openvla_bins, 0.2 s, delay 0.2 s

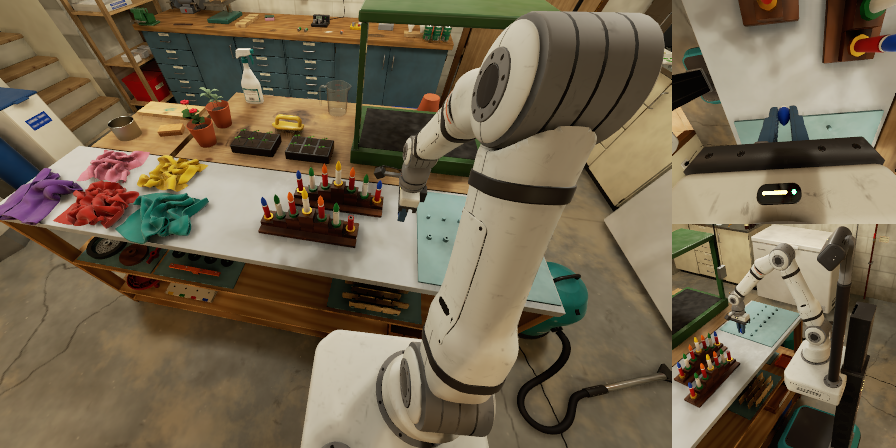R 198 -28 754, 0 62 78, 19 -77 61, 16. Base. Camera 707, 0 -62 -79

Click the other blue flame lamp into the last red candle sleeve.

91 121 125 128 128 128 0 128 128 128
